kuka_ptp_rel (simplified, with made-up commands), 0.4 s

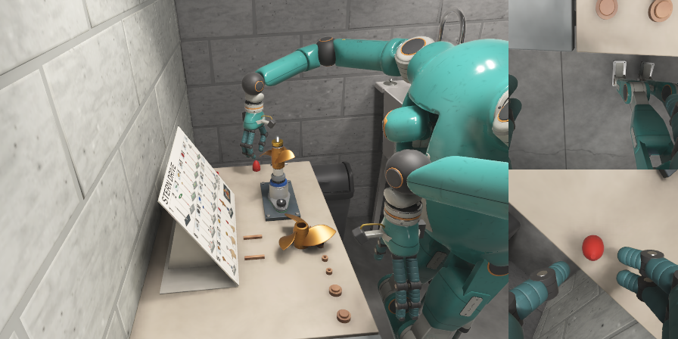R joints 71 73 -67 90 88 -79 -19, 498 -364 874, 1 0 -100, 62 78 1, 42, tips 0 -30 145, 12 29 146, -12 29 146. L joints 53 97 -53 142 -94 75 -28, 276 307 907, 0 0 -100, 0 -100 0, 126, tips 0 75 145, 12 -74 147, -12 -74 147. Torso joints 474. Base. Camera 535 842 1453, -2 -88 -47, -100 5 -5

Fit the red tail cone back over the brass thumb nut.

R: PTP_REL {A1 -1.97, A2 -0.91, A3 -0.28, A4 -1.10, A5 -0.93, A6 2.15, A7 -0.46}
R: GRIP(41.9)
